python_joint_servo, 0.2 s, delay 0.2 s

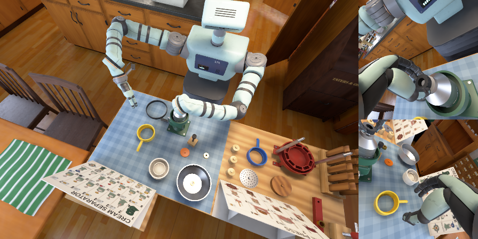R joints 99 100 -78 107 136 -66 0, 500 -318 282, 0 0 -100, 71 71 0, 48, tips 13 9 104, 20 70 105, 5 70 105. L joints 92 15 -46 72 155 -129 -23, 425 -85 237, 0 0 -100, 87 50 0, 24, tips 14 -21 104, 20 -58 105, 5 -56 104. Torso joints 188. Base. Camera 870 41 970, -45 -13 -88, -33 94 3
right.servo_j([1.734, 1.742, -1.368, 1.875, 2.379, -1.146, -0.008])
right.gripper.move(0.048)
right.move_thumb(0.013, 0.009, 0.104)
right.move_index(0.020, 0.070, 0.105)
right.move_middle(0.005, 0.070, 0.105)
left.servo_j([1.610, 0.263, -0.799, 1.260, 2.702, -2.246, -0.409])
left.gripper.move(0.024)
left.move_thumb(0.014, -0.021, 0.104)
left.move_index(0.020, -0.058, 0.105)
left.move_middle(0.005, -0.056, 0.104)
torso.move(0.188)
base.move(0.000, 0.000, 0.000)

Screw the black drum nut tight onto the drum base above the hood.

right.servo_j([1.735, 1.743, -1.368, 1.876, 2.379, -1.146, -0.006])
left.servo_j([1.592, 0.276, -0.791, 1.296, 2.674, -2.222, -0.393])
left.gripper.move(0.010)
left.move_thumb(0.014, -0.025, 0.104)
left.move_index(0.020, -0.056, 0.105)
left.move_middle(0.005, -0.056, 0.105)
